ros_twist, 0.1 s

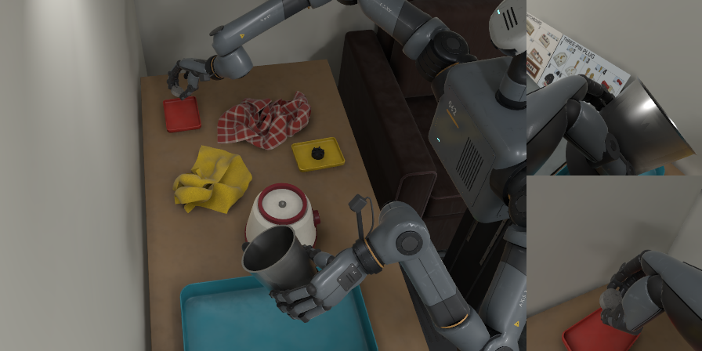R 687 -517 111, 47 -1 -88, 43 -87 24, 26, tips 17 26 123, 26 70 125, 6 67 124, -14 43 56. L 589 244 310, 61 -49 -62, -62 -78 1, 90, tips 16 24 117, 27 -83 125, 6 -82 126, -16 -83 122. Camera 769 745 1241, -16 -62 -77, -97 24 1

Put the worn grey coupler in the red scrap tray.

right_twist: {linear: {x: 0.024, y: -0.045, z: -0.157}, angular: {x: 0.14, y: 0.11, z: -0.10}}
right_gripper: {position: 0.011}
right_thumb: {thumb_x: 0.000, thumb_y: -0.010, thumb_z: 0.005}
right_index: {index_x: 0.000, index_y: 0.000, index_z: 0.000}
right_middle: {middle_x: 0.000, middle_y: 0.011, middle_z: 0.001}
right_ring: {ring_x: 0.000, ring_y: 0.000, ring_z: 0.000}
left_twist: {linear: {x: 0.000, y: 0.000, z: 0.000}, angular: {x: 0.00, y: 0.00, z: 0.00}}
left_gripper: {position: 0.076}
left_thumb: {thumb_x: 0.000, thumb_y: 0.000, thumb_z: 0.000}
left_index: {index_x: 0.000, index_y: 0.000, index_z: 0.000}
left_middle: {middle_x: 0.000, middle_y: 0.000, middle_z: 0.000}
left_ring: {ring_x: 0.000, ring_y: 0.000, ring_z: 0.000}
